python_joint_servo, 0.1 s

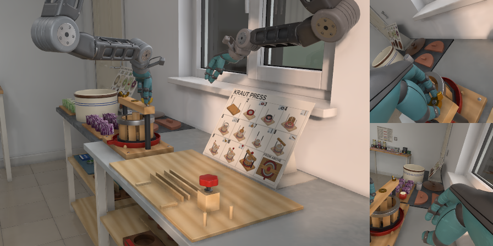R joints 0 41 -39 113 41 -32 17, 399 -67 312, -3 45 -89, 87 45 20, 20, tips 15 29 124, 23 64 125, 6 64 126, -10 40 66. L joints -27 13 -20 115 -23 -58 42, 346 179 227, -1 1 -100, -98 -19 1, 14, tips 15 -33 124, 24 -62 125, 6 -60 125, -10 -43 56. Torso joints 761. Base. Camera -1045 -234 466, 96 18 -22, 18 -98 0
right.servo_j([-0.008, 0.715, -0.686, 1.978, 0.708, -0.558, 0.303])
right.gripper.move(0.020)
right.move_thumb(0.015, 0.029, 0.124)
right.move_index(0.023, 0.064, 0.125)
right.move_middle(0.006, 0.064, 0.126)
right.move_ring(-0.010, 0.040, 0.066)
left.servo_j([-0.466, 0.221, -0.353, 2.015, -0.399, -1.005, 0.741])
left.gripper.move(0.014)
left.move_thumb(0.015, -0.033, 0.124)
left.move_index(0.024, -0.062, 0.125)
left.move_middle(0.006, -0.060, 0.125)
left.move_ring(-0.010, -0.043, 0.056)
torso.move(0.761)
base.move(0.000, 0.000, 0.000)

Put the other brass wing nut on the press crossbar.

right.move_index(0.024, 0.063, 0.125)
right.move_middle(0.006, 0.065, 0.126)
left.servo_j([-0.465, 0.219, -0.352, 2.003, -0.401, -0.994, 0.744])
left.gripper.move(0.001)
left.move_thumb(0.016, -0.043, 0.121)
left.move_index(0.023, -0.056, 0.123)
left.move_middle(0.006, -0.056, 0.123)
